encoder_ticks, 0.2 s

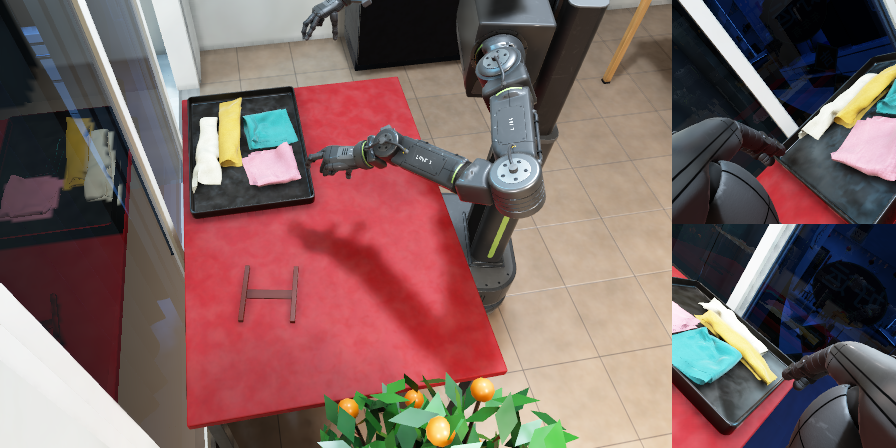R joints 61 79 -76 119 68 -25 23, 496 -237 171, 19 29 -94, 85 42 30, 81, tips 12 -10 103, 20 89 104, 5 89 105, -9 34 56, -18 33 50. L joints 59 92 -82 135 23 -33 75, 444 292 171, 29 -17 -94, -95 10 -31, 81, tips 12 11 103, 20 -89 104, 5 -90 105, -8 -34 55, -18 -33 50. Torso joints 702. Base. Camera 398 1180 1161, 2 -59 -81, -100 -4 1
2740,2943,1178,3404,2820,1768,2313,81,12,-10,103,20,89,104,5,89,105,-9,34,56,-18,33,50,2720,3100,1119,3583,2311,1671,2898,81,12,11,103,20,-89,104,5,-90,105,-8,-34,55,-18,-33,50,702,0,0,2048

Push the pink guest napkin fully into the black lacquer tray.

2738,2948,1179,3410,2810,1769,2323,81,12,-11,104,20,89,104,5,90,105,-9,34,56,-17,33,50,2720,3106,1119,3584,2312,1675,2897,80,13,10,103,20,-89,104,5,-90,105,-8,-34,55,-18,-33,51,702,0,0,2048
